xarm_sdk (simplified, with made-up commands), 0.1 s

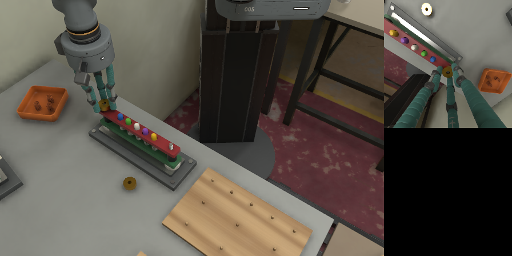R 337 -391 114, 0 0 -100, 66 -75 0, 30. Base. Camera 940 -192 737, -64 2 -77, 3 100 0
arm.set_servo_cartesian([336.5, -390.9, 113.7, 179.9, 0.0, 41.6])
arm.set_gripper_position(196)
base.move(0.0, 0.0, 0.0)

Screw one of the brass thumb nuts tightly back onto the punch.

arm.set_servo_cartesian([336.5, -390.9, 112.8, 180.3, -0.2, 12.2])
arm.set_gripper_position(139)
base.move(0.1, 0.1, 0.0)
